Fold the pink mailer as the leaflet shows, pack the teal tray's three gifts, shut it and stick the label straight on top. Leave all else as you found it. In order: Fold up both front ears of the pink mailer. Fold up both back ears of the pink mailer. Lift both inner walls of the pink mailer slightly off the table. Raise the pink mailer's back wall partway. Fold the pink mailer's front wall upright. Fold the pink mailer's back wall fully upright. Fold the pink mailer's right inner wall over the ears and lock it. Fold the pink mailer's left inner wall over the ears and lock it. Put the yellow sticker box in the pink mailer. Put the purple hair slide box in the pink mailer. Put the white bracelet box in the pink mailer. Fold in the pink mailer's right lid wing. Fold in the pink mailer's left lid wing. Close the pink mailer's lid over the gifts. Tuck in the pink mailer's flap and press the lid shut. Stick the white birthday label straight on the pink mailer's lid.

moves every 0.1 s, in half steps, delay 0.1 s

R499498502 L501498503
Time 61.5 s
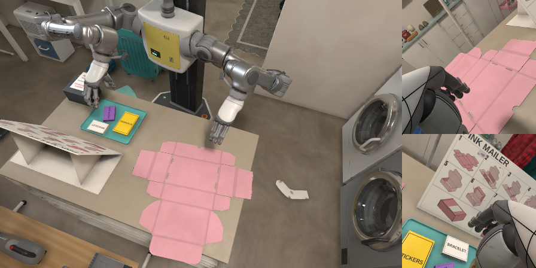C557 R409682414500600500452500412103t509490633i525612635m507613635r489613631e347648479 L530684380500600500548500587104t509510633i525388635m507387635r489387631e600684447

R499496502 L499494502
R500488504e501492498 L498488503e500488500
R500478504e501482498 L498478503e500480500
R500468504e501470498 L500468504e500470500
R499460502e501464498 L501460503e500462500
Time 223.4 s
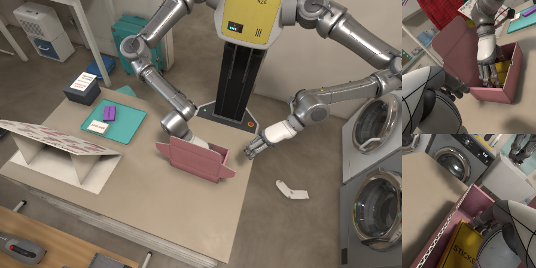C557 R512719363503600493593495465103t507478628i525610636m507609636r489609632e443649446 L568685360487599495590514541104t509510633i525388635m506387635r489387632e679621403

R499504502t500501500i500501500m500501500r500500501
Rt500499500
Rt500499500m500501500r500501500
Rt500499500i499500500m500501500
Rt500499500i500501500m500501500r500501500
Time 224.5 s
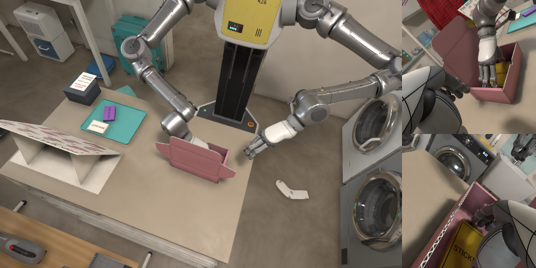C557 R512719362503600493593495464103t506468619i525625626m507625628r489624625e443650446 L568685360487599495590514541104t509510633i525388635m506387635r489387632e679621403

Rt500501502
Rt500500503
Rt500501503
hold
Rt500502502
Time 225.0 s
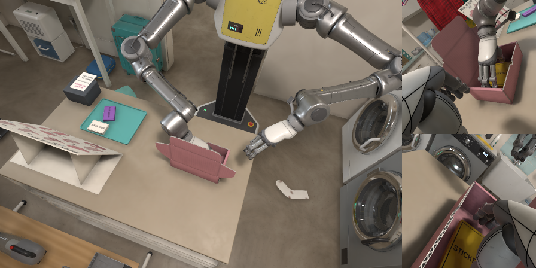C557 R512719362503600493593495464103t506470623i524627625m507628626r489628622e443650446 L568685360487599495590514541104t509510633i525388635m506387635r489387632e679621403

Rt500503502
hold
Rt500502501
R499490502t500502500
R499480502
R500478504
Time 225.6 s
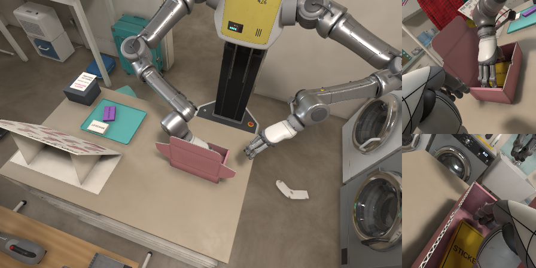C557 R512718362503600493593495464103t507475626i524627625m507628626r489628622e443649446 L568685360487599495590514541104t509510633i525388635m506387635r489387632e679621403

R500486504
hold
hold
hold
hold
hold
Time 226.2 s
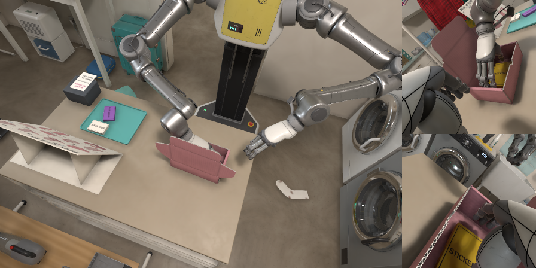C557 R512716363503600493593495464103t507477626i524627625m507628626r489628622e442648446 L568685360487599495590514541104t509510633i525388635m506387635r489387632e679621403

R498500503
hold
R498498503
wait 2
R498454503
R491410506500498500500t500502501i500500501m500497502r500498502e476450497
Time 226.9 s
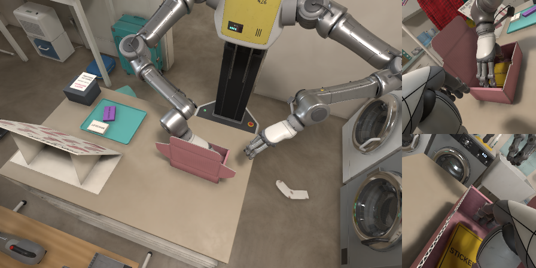C557 R512713363503600493593495464103t507477626i524627625m507628626r489628622e441647446 L568685359487599495590514541104t509510633i525388635m506387635r489387632e679621403

R474398514500496500500t501505502i500496503m500493504r500494504e465440506
R454414528500494500500t501508504i500492506m500490506r500491506e458448521
R429444540500492500500t501510505i500490506m500489506r500489506e452464538
R412476548500488500500i500489507m500489505r500489505e452478550
R403494552503486499500t500503501i500489505m500489503r500489503
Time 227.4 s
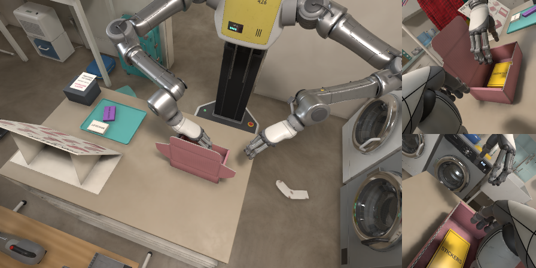C557 R498695370503600492595495470103t508487631i524618632m507615634r489616630e429635454 L568685360487599495590514540104t509510633i525388635m506387635r489387632e679621403

R400496552502486501500t500499499i500488503m500489501r499489502
R402496553502488501500t500498499i500488501m500490500r499490501
R402496553502488501500t500502501i501491499m500490500r500490500
R401496555502488501500t501506503i501492500m500490501r500490500
R402496553502486501500t501509502i500495500m500495500r500495500e473480547
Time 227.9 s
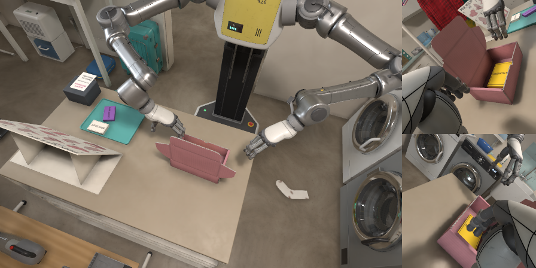C557 R473694383503600493598496481094t509488632i525600635m507598635r489599631e418632470 L568685360487599495590514541104t509510633i525388635m506387635r489387632e679621403

R402496553502486501500t502511501i500494500m500495500r500495500
R402496553502488501500t502510501
R400498552502488501500t501509500i500496500r500497500
R400496552502486501500i500498500
R402496553502486501500t501504500
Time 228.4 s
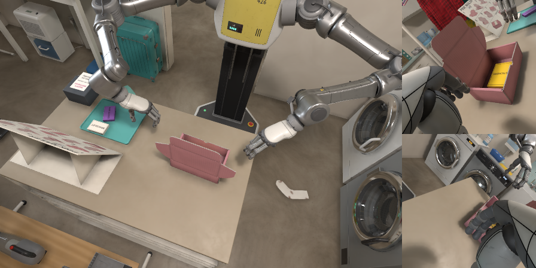C557 R447693396503600493600496493073t511504634i525593635m507593635r489594631e412627483 L568685360487599495590514540104t509510633i525388635m506387635r489387632e679621403

R402496553502488501500t501505500e490486527
R402498553502488501500t500503500i500498500m500499500e492484521
R402496553502488501500t500507500i500496500m500497500e494488517
R404496553502488501500t500502500i500501500m499500500e496490514
R402496553501486503500i500502500m500501500
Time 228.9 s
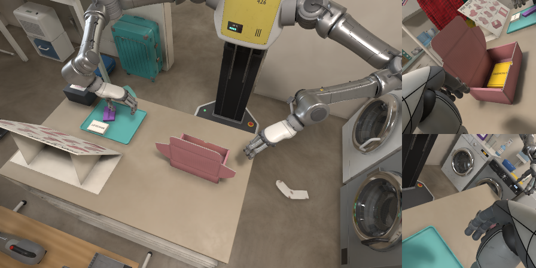C557 R421692410504600494600496504064t512510634i525590635m507591635r489593631e410623491 L568685360487599495590514540104t509510633i525388635m506387635r489387632e679621402

R403500552501486503500
R408508551502488501500
R430540539502492501500
R458568525502494501500
R482554513
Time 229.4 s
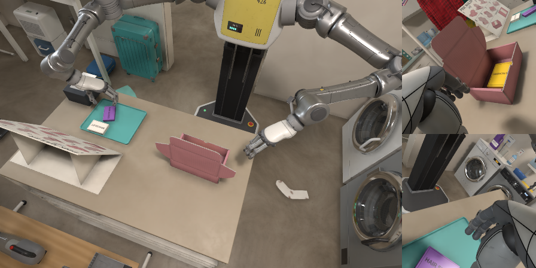C557 R401700420504600494599496514067t512510634i525593635m507593635r489593631e410627490 L568685360487599495590514541104t509510633i525388635m506387635r489387632e679621403

hold
hold
R503498502501500503500
hold
hold
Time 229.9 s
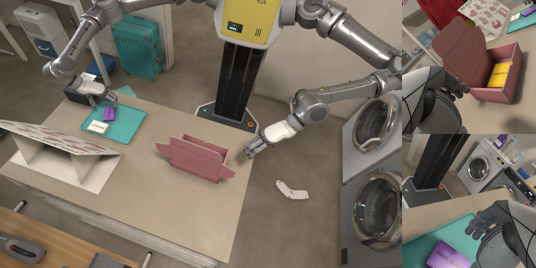C557 R400703421503600495599498514067t512510634i525593635m507593635r489593631e411628490 L568685360487599495590514540104t509510633i525388635m506387635r489387632e679621403

hold
hold
R503496502
R504496500
hold
hold
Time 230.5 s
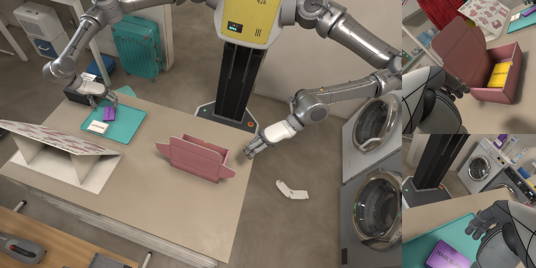C557 R401703420503600495599498514067t512510634i525593635m507593635r489593631e411628490 L568685360487599495590514540104t509510633i525388635m506387635r489387632e679621402

hold
R503528502i500499500m500499500r500499500
R505554503e510528480
R505562503e513532480
R502552501e513530480
